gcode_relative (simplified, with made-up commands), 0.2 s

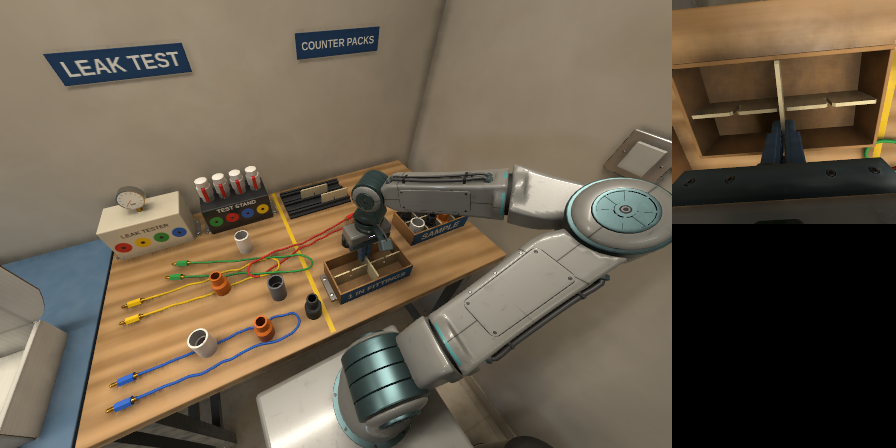R 340 -135 52, 0 0 -100, 2 100 0, 3. Base. Head -26 46. Camera -4 115 608, 63 -30 -72, -43 -90 0

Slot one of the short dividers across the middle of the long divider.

G91 G1 X-0.4 Y0.1 Z-9.1 A0.0 B0.0 C0.0 S0.0
